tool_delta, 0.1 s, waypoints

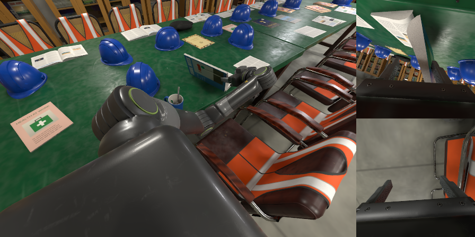R 591 565 -142, 0 100 0, -57 0 82, 110. L 272 398 563, -23 53 82, -89 22 -40, 73. Camera 550, 0 81 58, 100 0 0

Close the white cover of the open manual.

R500500499500500500500 L478464525508503502499
